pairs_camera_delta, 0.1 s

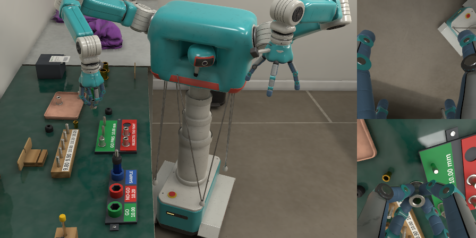R -311 -63 1380, -6 84 54, 54 48 -69, 14, tips 0 -13 123, 14 0 122, 0 14 123, -13 0 122. L 280 -110 1132, -5 84 54, -95 -21 23, 126, tips 0 73 123, 73 0 123, 0 -73 123, -73 0 123. Base. Camera 820, 5 -84 -54

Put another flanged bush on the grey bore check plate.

R: position x=+28 y=+22 z=-32 rotation rx=-0.2 ry=+0.0 rz=+0.0 grip=-13 thumb thumb_x=+0 thumb_y=+16 thumb_z=-10 index index_x=-23 index_y=+0 index_z=-15 middle middle_x=+0 middle_y=-24 middle_z=-15 ring ring_x=+22 ring_y=+0 ring_z=-14 | L: position x=+0 y=+0 z=+0 | base forward=+0 left=+0 turn_left=+0.0
